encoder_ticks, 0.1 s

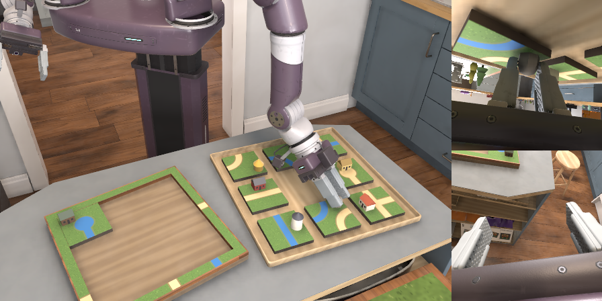R joints 55 16 58 131 -77 -63 122, 288 -176 211, 70 51 -50, 71 -56 43, 94. L joints 61 51 47 78 11 -40 -1, 275 630 38, 23 67 -71, -94 33 0, 24. Torso joints 836. Base. Camera 993 633 688, -74 -28 -61, -35 94 0
2678,2230,2708,3538,1167,1335,3433,94,2742,2628,2577,2930,2169,1592,2036,24,836,0,0,2048

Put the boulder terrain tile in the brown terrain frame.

2679,2230,2708,3537,1166,1335,3433,94,2737,2580,2581,2967,2170,1600,2033,0,836,0,0,2048
